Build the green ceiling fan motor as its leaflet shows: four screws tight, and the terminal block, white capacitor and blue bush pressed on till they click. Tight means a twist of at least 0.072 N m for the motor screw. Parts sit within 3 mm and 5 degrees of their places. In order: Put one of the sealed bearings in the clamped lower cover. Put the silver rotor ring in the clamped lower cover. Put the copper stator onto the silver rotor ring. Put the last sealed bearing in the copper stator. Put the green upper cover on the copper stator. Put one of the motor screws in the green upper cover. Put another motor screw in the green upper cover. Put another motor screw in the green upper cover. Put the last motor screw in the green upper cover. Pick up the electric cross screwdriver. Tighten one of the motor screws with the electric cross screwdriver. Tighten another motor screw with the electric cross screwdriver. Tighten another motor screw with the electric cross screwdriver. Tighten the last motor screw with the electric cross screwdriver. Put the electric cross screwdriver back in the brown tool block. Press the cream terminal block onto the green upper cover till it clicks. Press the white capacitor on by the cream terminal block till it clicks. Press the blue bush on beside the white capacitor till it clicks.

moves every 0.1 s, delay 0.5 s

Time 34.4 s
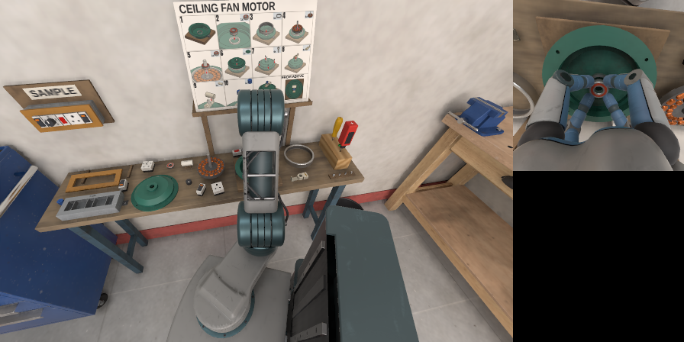C548 R501662408499600507413496549030t500477658i525500657m500526657r475500657e502557344 E422548

R500500500
hold
hold
hold
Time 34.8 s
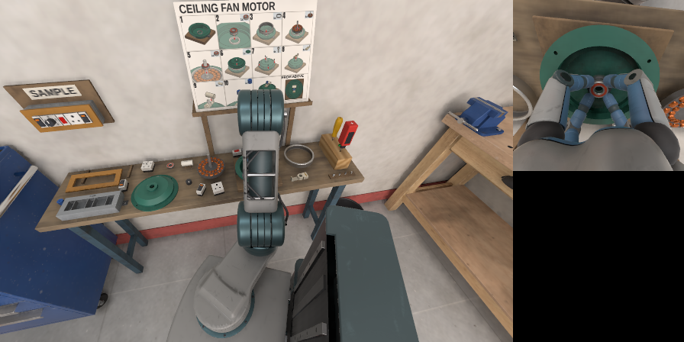C548 R501664408499600507413496549030t500477658i525500657m500526657r475500657e502557345 E422548

hold
hold
Rt500503498i496500498m500495498r504500498
Rt500500499i501500500m500500501r501500500
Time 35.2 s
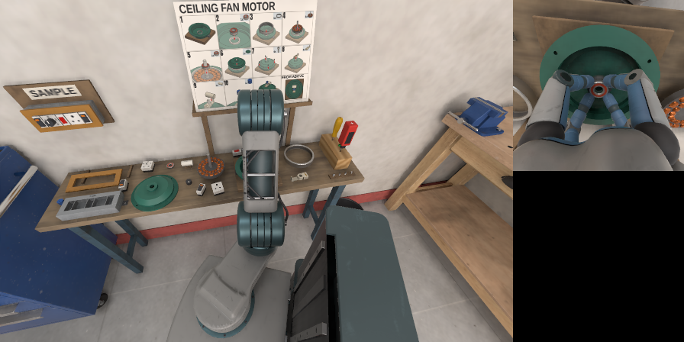C548 R501664408499600507413496549030t500477657i525500657m500526657r475500657e502557345 E422548

Rt500498500i502500500m500502500r498500500
Rt500496500i504500500m500504500r496500500
Rt500491500i508500500m500508499r492500500
Ri508500500m500506499
Ri504500500r496500500
Rt500499500
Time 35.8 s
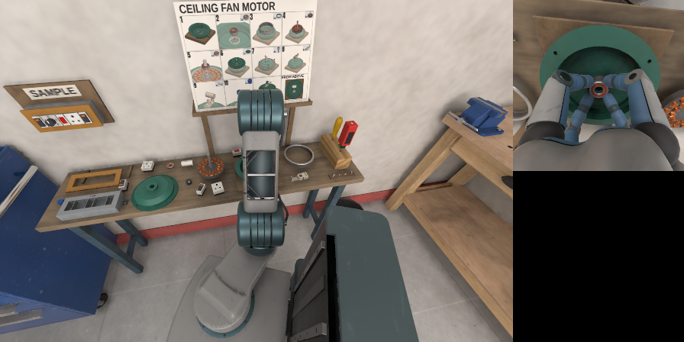C548 R501664408499600507413496549031t500476657i525500657m500526658r475500657e502557345 E422548

Rm500500501
hold
Rm500499500
hold
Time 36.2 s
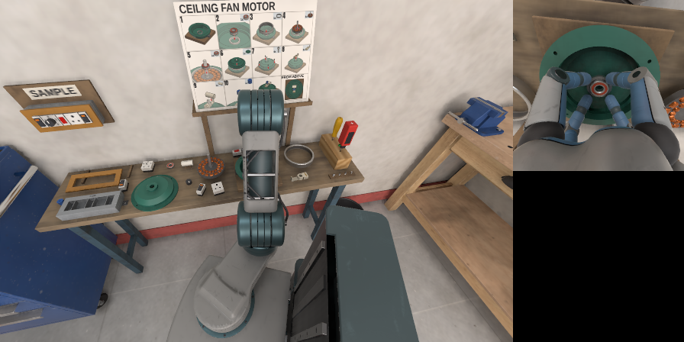C548 R501664408499600507413496549045t500468657i532500657m500533657r468500657e502557345 E422548

hold
R500488500501501500500t500487500i512500500m500513500r487500500
R503475501504501500500t500478500i521500500m500522500r478500500
R515468505508502499500t500481500
R529469510511504499500
R542477516513505499500i505500500
R548486520513505499500
R551492521511505500500
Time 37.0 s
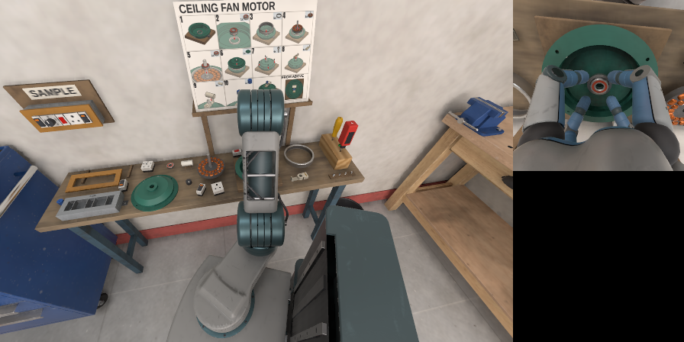C548 R501661408499600508413495550058t500461657i538500657m500538657r462500657e502557343 E422548

R552495522509505501500
R553497522506504502500
R552498522503504502500
R551501522501504503500
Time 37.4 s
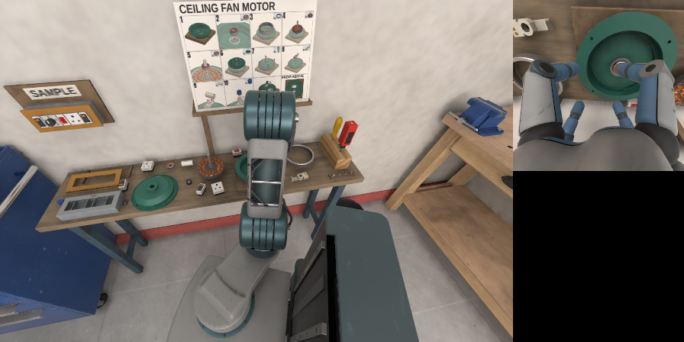C548 R514650414501597524416488553089t500446657i553500657m500554657r446500657e506553335 E422548

R547505520499503504500
R535513514499503504500
R520519509500502503500
R507518504
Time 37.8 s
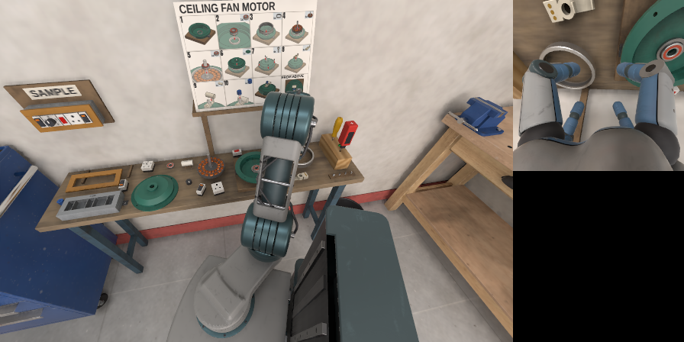C548 R536647423501594534420481556089t500446657i554500657m500554657r446500657e516556337 E422548

R502513501500501501500
hold
R500502500
hold
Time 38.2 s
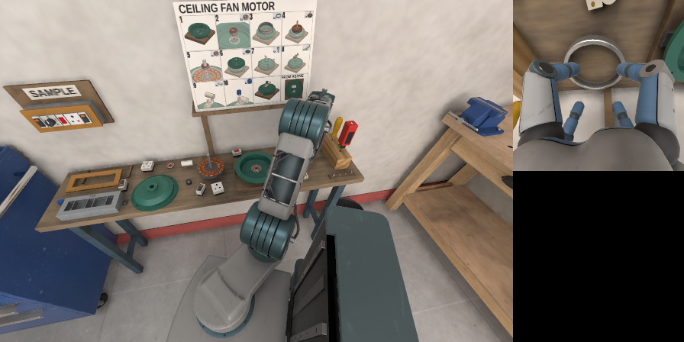C548 R552651430498595532424477560089t500446657i554500657m500554657r446500657e527564346 E422548

hold
hold
hold
hold
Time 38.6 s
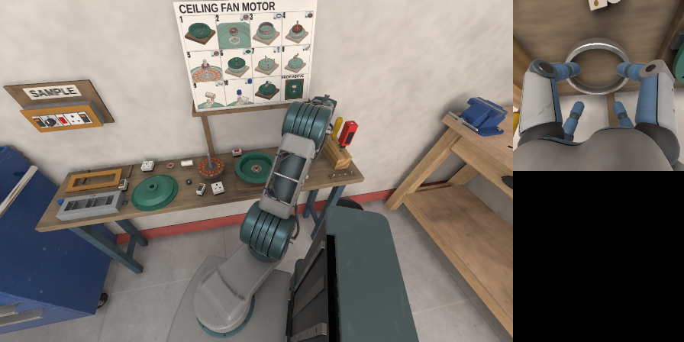C548 R554656431497595532424476561089t500446657i554500657m500554657r446500657e529567349 E422548

R500505503498499503500t500505500i495500500m500495500r505500500
R501510506496498506500
R502516509494497508500t500505500m500495500r505500500
R502518509493497508500t500501500i499500500m500499500r501500500
R501519505495498506500t500508499i487500498m500487498r513500498
R501519502t500502500i498500500m500497500r502500500
R505514499499500499500t500508499i488500498m500487498r513500498
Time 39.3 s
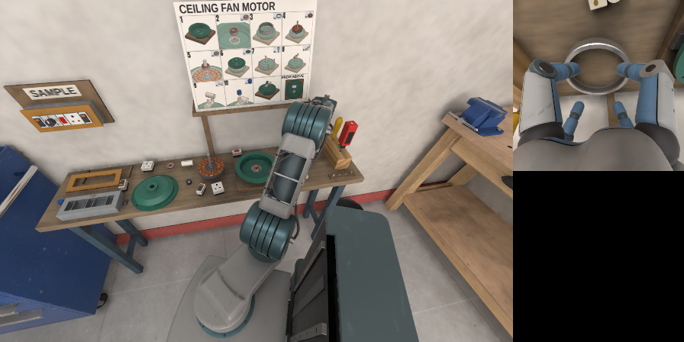C548 R554656432495595532425476561088t500447657i553500657m500554657r446500657e530569350 E422548

R509510496498500497500t500497501i504500501m500504501r496500501
R513506494497501495500
R516505491497502494500t500493501e501499497
R518505489496502494500t500492501
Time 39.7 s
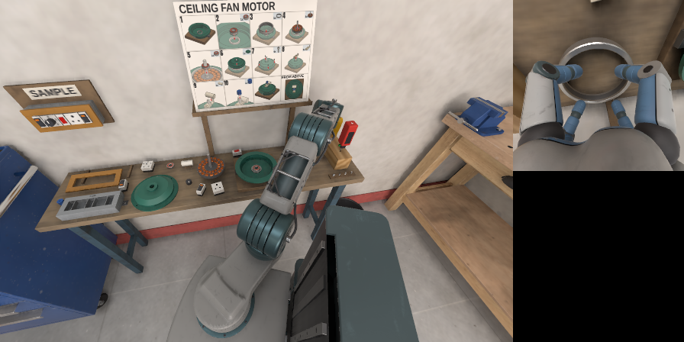C548 R554663434485596523425474561077t500452657i548500657m500548657r452500657e536581357 E422548

R518504489496502494500t500493501
R515499491497501495500t500493501
R511493493498501496500
R506484496500501498500
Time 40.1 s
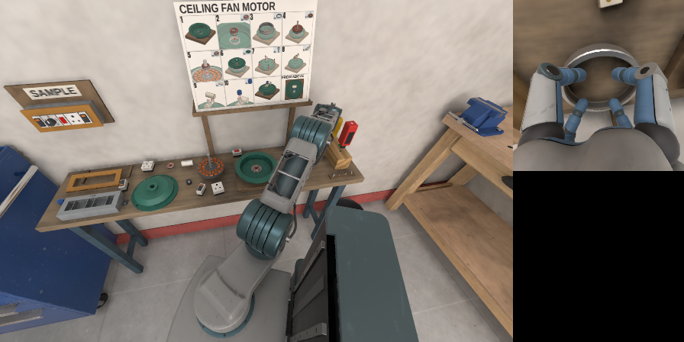C548 R557668433488597520424478561067t500458657i544500657m500544657r456500657e536583359 E422548

R499480500501500499500
R496482502502500500500t500501500
R495489502502500500500t500503500
R497494501
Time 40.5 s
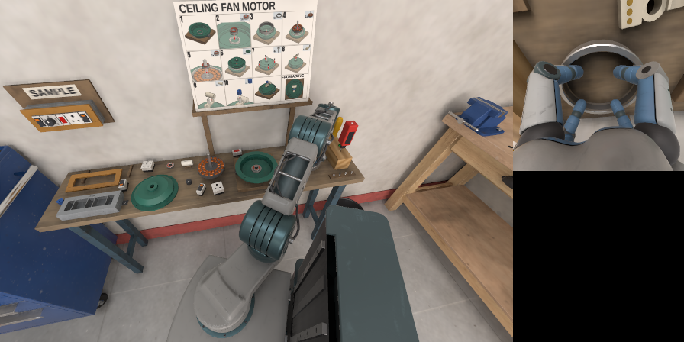C548 R564668429497599515424488564077t500452658i547500657m500547657r453500657e536582358 E422548

R499498500t500503500
hold
hold
hold
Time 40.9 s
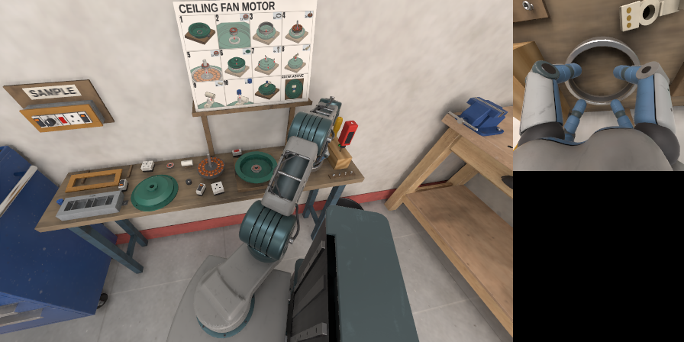C548 R565662429499599516424488564079t500449658i547500657m500547658r453500657e535578356 E422548

Rt500489500i512500500m500511500r489500500
Rt500477500i524500500m500523500r477500500
Rt500467500i534500500m500534500r466500500
Rt500464500i533500501m500533501r467500501
Rt500476499i526500499m500526499r474500499
Rm500515499r485500499
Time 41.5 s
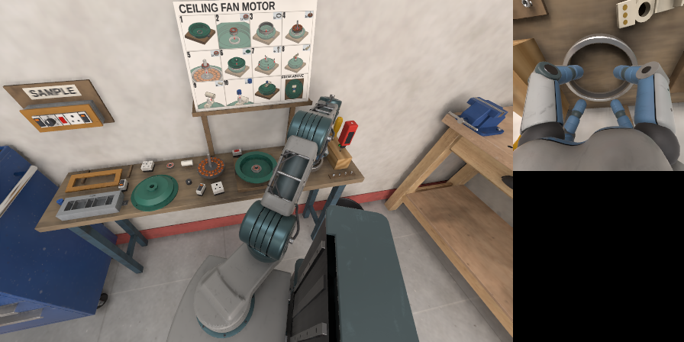C548 R564660429499599517424488564076t500453658i547500657m500547658r453500657e534577355 E422548

Rt500497499i507500499m500507499r493500499
hold
hold
hold
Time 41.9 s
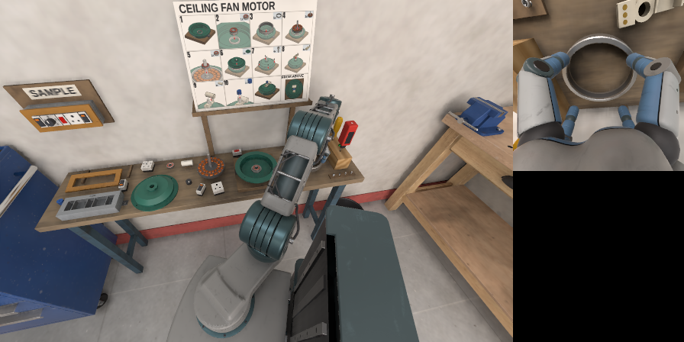C548 R564660429499599517424488564140t500419659i578500659m500578659r422500659e534577355 E422548

R500502500497501501500
R499505499494502502500
R498509498491503502500
R498512498490503502500
R499515499492502501500
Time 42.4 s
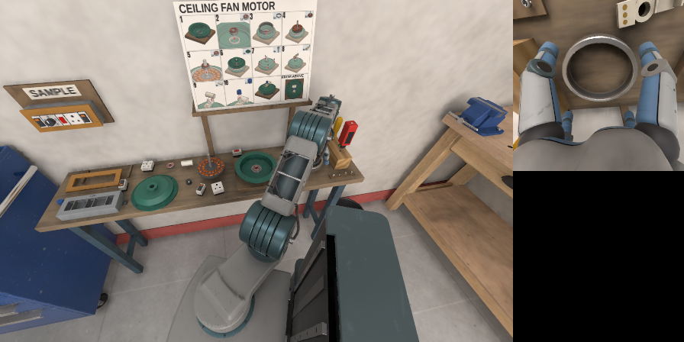C548 R564660429499599517424488564160t500406658i594500658m500593658r407500658e534577355 E422548

R500517499
R500514499
R500510499
hold
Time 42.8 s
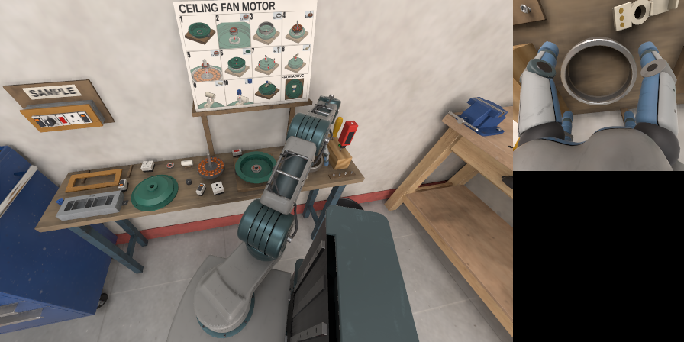C548 R564662428497599510426491567160t500406658i594500658m500593658r407500658e534582359 E422548

hold
hold
hold
Rt500506500i494500500m500494500r506500500
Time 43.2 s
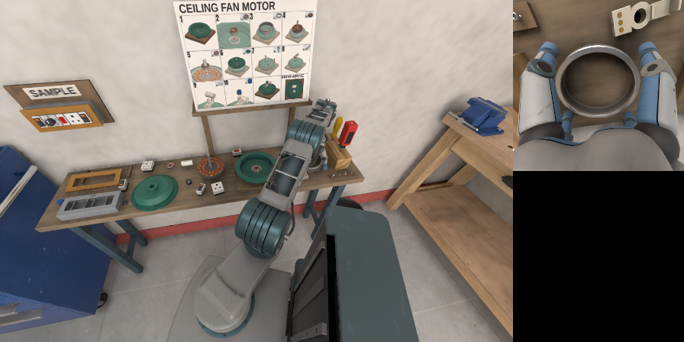C548 R563668428496600503427495569160t500406658i594500658m500593658r407500658e535589363 E422548

R500500500t500512500i488500500m500488500r512500500
Rt500511500
Rt500511499i490500499m500490499r510500499
Rt500504500i497500500m500499500r500500501
Rt500510503i484500504m500482504r518500504
Rt500523504i464500504m500462504r538500504
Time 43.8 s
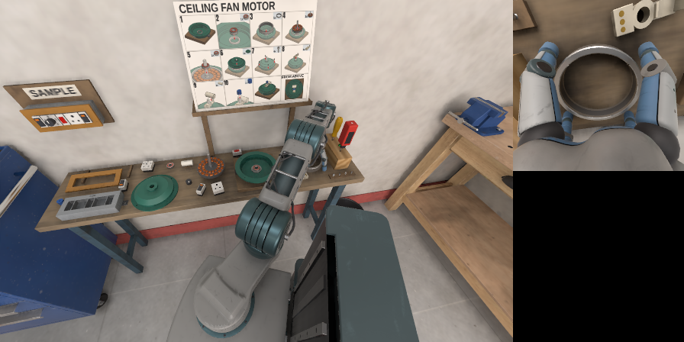C548 R563670428496600503427495569160t500408658i592500658m500592658r408500658e535589363 E422548

Rt500533502i450500500m500447500r553500499
Rr551500499
Ri451500499
hold
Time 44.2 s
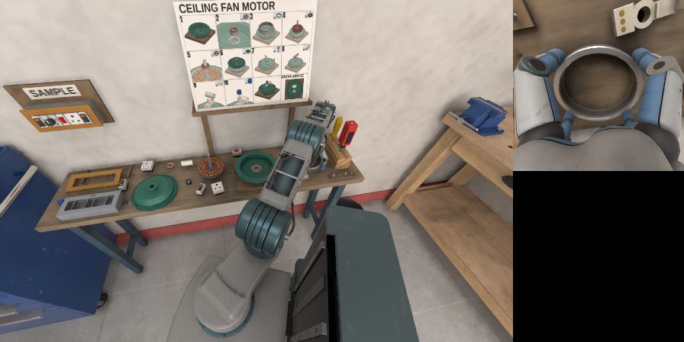C548 R563670428496600503427495569147t500418657i583500657m500585657r416500657e534589363 E422548

hold
R499489500
R499477499
R498464497501501500500
R495458491501503500500
R488462481503506500500
R481471469504510500500e488448461
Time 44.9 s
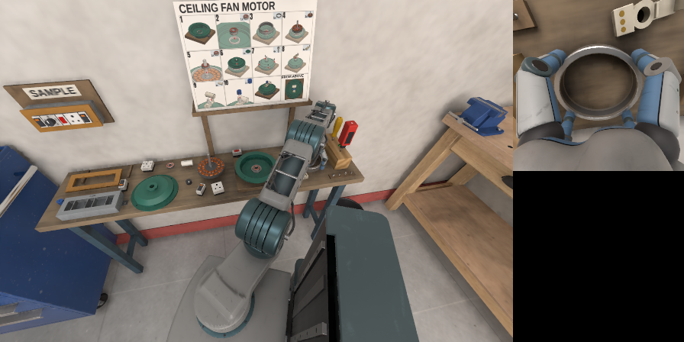C548 R563670428496600503427495569144t500420658i581500658m500583658r418500658e535589363 E422548

R476482460505512500500
R475489456506512500500
R473493456506512500500
R472493457505513500500i451501499r550501499
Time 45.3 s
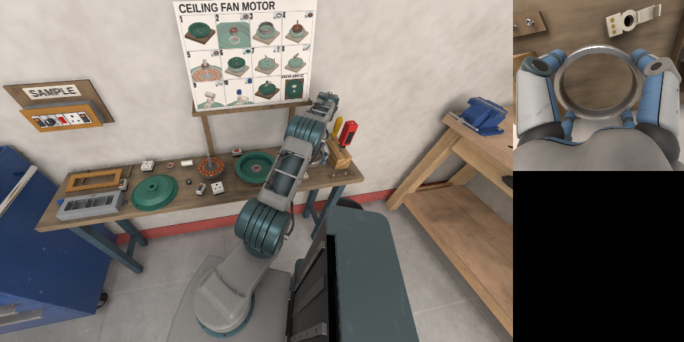C548 R562658426496600503429495570143t500420658i581500658m500583658r418500658e533582360 E422548

R469493461504514501500i451501499r550501499
R464494467503514501500i451501499m499448499r550501499
R458495478501515501500i451502499m499448499r550502499
R453495490499516502500i451502499m499448499r550502499e477494485
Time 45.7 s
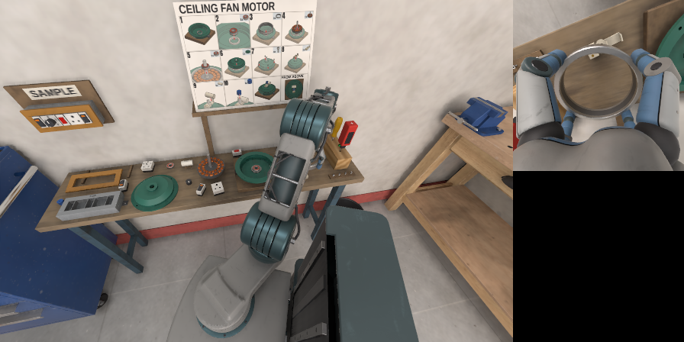C548 R553650412498599512440489580143t500420658i581500658m500583658r418500658e526562342 E422548

R452496504497515503500i451502499m499448499r550502499e481498501
R453497513496513503500i451502499m499448499r550502499e482501515
R455499521495512503500i451502499m499448499r550502499e482503526
R456499525494511503500i451502499m499448499r550502499e482505531
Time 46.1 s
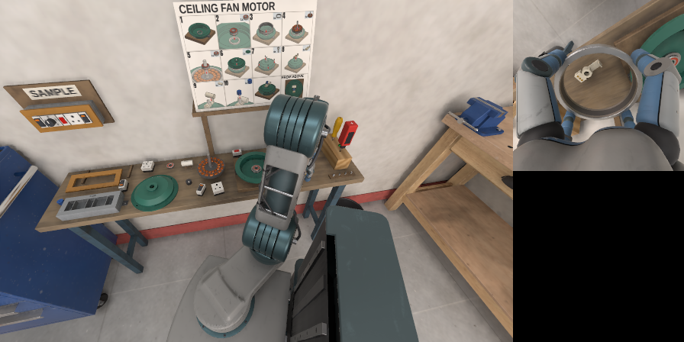C548 R541648396501598520458482589143t500420658i581500658m500583658r418500658e516551324 E422548

R459501525494512503500i451502499m499448499r550502499e483507533
R462504523495511503500i451502499m499448499r550502499
R473512516496510502500i451502499m499447499r550502499
R485517509497508502500i451502499m499447499r550502499
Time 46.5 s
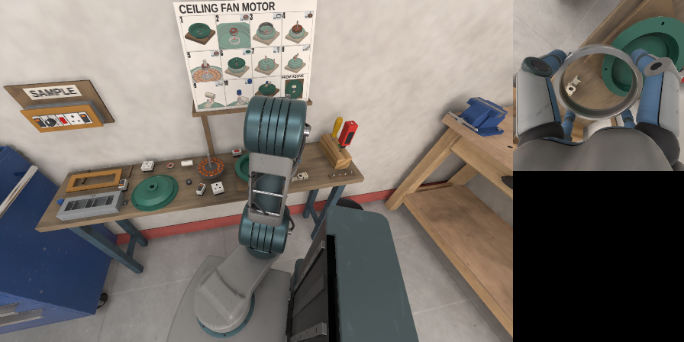C548 R522647396503599517479484596143t500420658i581500658m500583658r418500658e507549322 E422548

R495516503498505502500i451502499m499447499r550502499
R499510500499502501500i451502499m499447499r550502499
R500504500500501500500i451503499m499447499r550503499
Ri451503499m499447499r550503499
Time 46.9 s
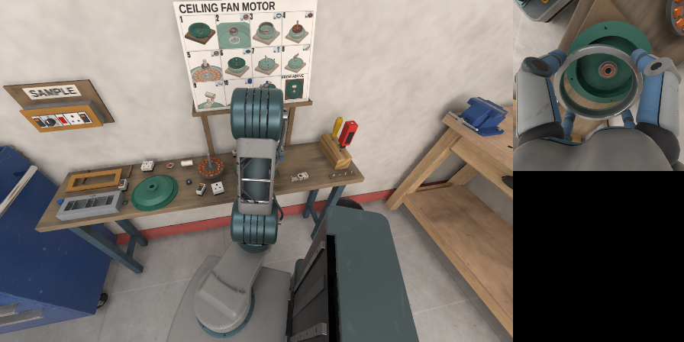C548 R504648406501600508497492600143t500420658i581500658m500583658r418500658e500552335 E422548

Ri451503499m499447499r550503499
R500498499i451503499m499447499r550503499
Ri451503499m499447499r550503499
Ri451503499m499447499r550503499
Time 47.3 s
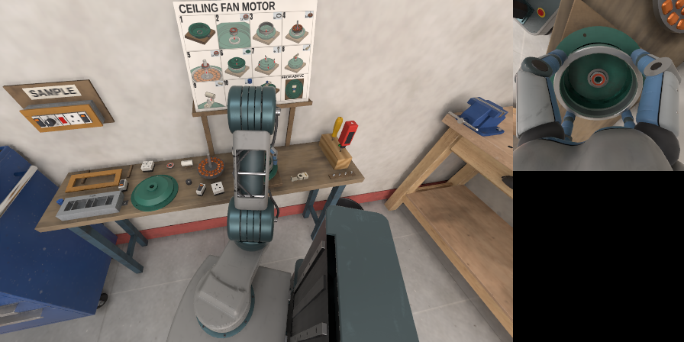C548 R500655408499600504506496600143t500420658i581500658m500583658r418500658e498554342 E422548

Ri451503499m499447499r550503499
Ri451503499m499447499r550503499
Ri451503499m499447499r550503499
R500499500i451503499m499447499r550503499
R500502500i451503499m499447499r550503499
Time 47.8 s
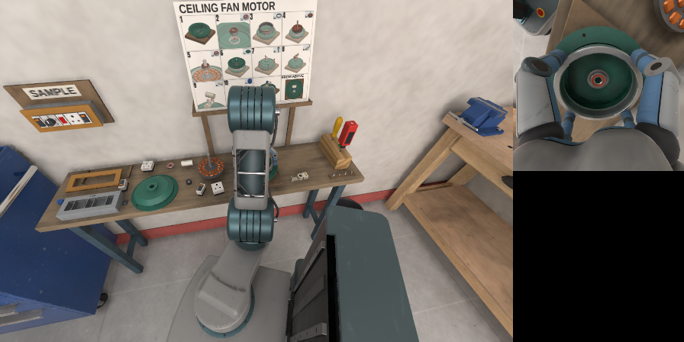C548 R500656408499600504506496600143t500420658i581500658m500583658r418500658e498554343 E422548

R500504500i451503499m499447499r550503499
R500504499i451504499m499447499r550504499
R500503499i451504499m499447499r550504499
R500503500i451504499m498447499r550504499
R500503500i451504499m498447499r550504499
Ri451504499m498447499r550504499
Ri451504499m498447499r550504499
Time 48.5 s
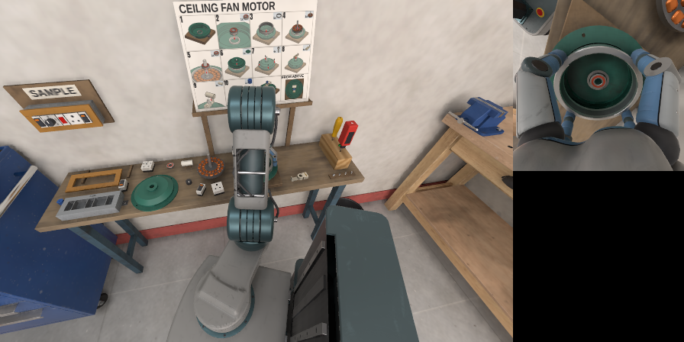C548 R500657408499600504506496600143t500420658i581500658m500583658r418500658e498555343 E422548

Ri451504499m498447499r550504499
Ri451504499m498447499r550504499
Rt500528502i456504500m498452501r545504500
Rt500520502i467504502m498463503r534504502
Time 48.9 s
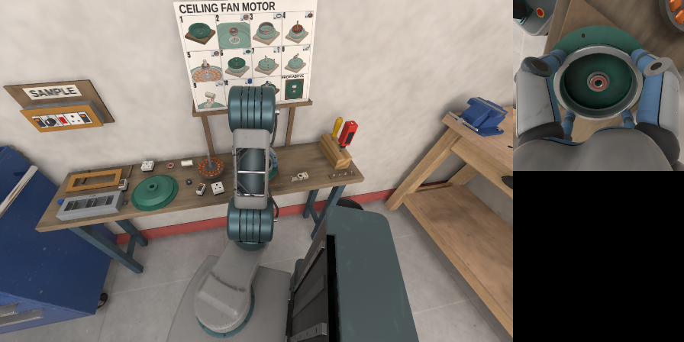C548 R500659408499600503506497600143t500420658i581500658m500583658r418500658e498555345 E422548

Rt500512502i479504503m498475504r522504503
Rt500507501i487504502m499482503r514504502
Rt500504501i492503502m499487503r510503502
Rt500502501i495503501m499490502r507503501
Rt500501501i497502501m499493502r505502501
Rt500501501i498502501m499494502r503502501
Rt500501500i499501500m499496501r502501501
Rt499500500i500501500m500497500r501501500
R500499500500500500500i500501500m500499500r501501500
R500499500499500500500i500501500r501501500
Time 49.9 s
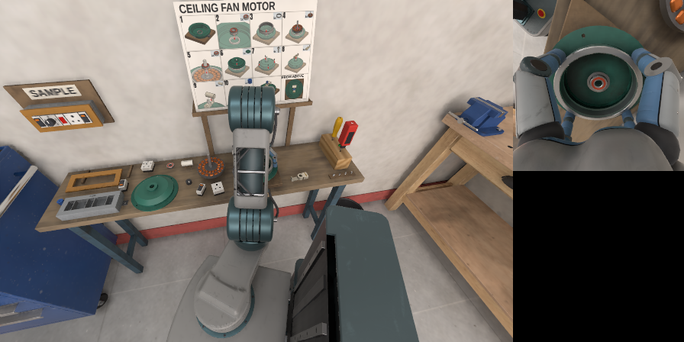C548 R500659408499600503506497600146t500419658i582500658m500584658r417500658e498556345 E422548

Ri499500501r502501501
Rt500502500i497500500m500498500
R500501500t500501500i498500500m500499500
Rt500495499i505500499m500505499r495500499
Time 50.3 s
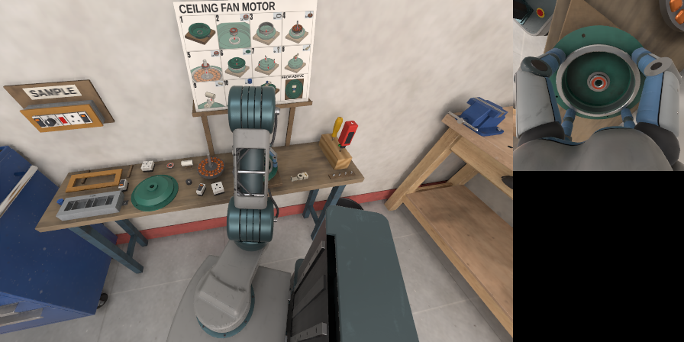C548 R500659408499600504506496600146t500418658i583500658m500582658r417500658e498555345 E422548

Rt500487498i513500497m500513497r487500497
Rt500484497i516500496m500516496r484500496
Rt500488497
hold
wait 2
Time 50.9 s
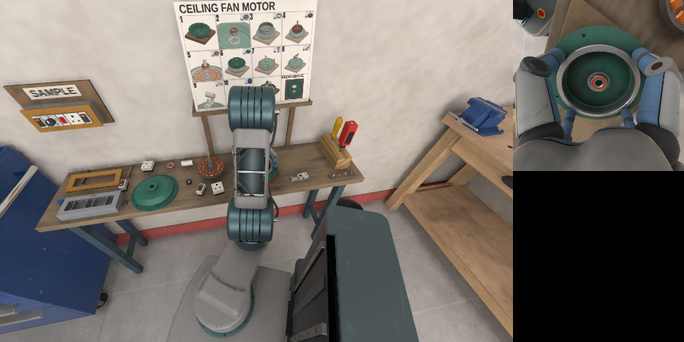C548 R500659408499600503506497600147t500417657i583500658m500583658r416500658e498555345 E422548

hold
hold
R498488500502499500500t500509503i492500503m500493503r511500503
R496478499503498500500t500511503i489500503m500490503r514500503
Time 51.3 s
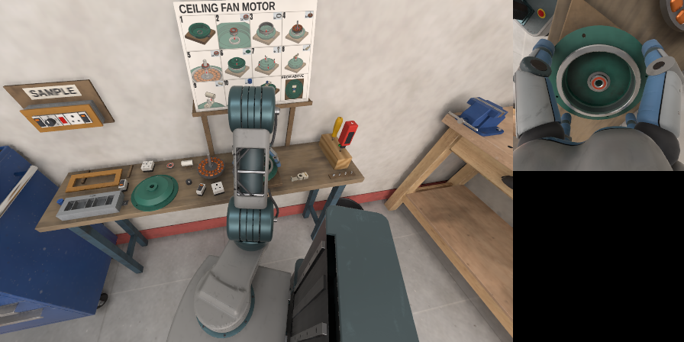C548 R500659408499600503506497600160t500401654i599500654m500599654r401500654e498555345 E422548

R487477496506493499500m500491503r511500503
R478483495508487498500t500513501i487500501m500487501r513500501
R472488495510484498500t500513501i487500501m500486501r512500500
R472490494510484498500t500513500i487500500m500487500r511500500
R472492494510484498500t500512500i488500500m500488500r511500500
R470492494510483498500t500511500i488500500m500488500r511500500
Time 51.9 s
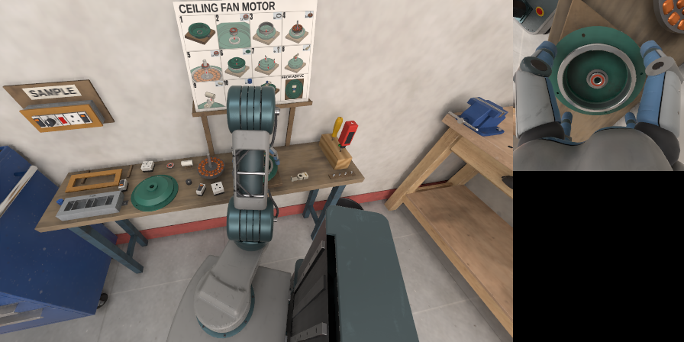C548 R500654408499600505505495600160t500408656i594500656m500594656r408500657e498554342 E422548

R470492494509483497500t500512500i488500500m500488500r511500500
R470493494508483497500t500512500i488500500m500488500r511500500
R469494494507482496500t500512500i488500500m500488500r511500500
R468494494506482496500t500512500i488500500m500488500r511500500
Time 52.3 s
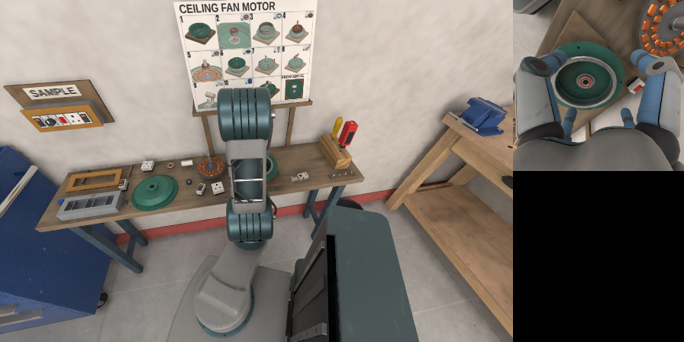C548 R490649406500598519484482597137t500423658i579500658m500579658r423500658e495550331 E422548

R467494494506482496500t500512500i488500500m500488500r511500500
R467495494505482495500t500512500i488500500m500488500r512500500
R468495494504482495500t500512500i488500500m500488500r512500500
R468496495503482495500t500512500i488500500m500488500r512500500e497500501
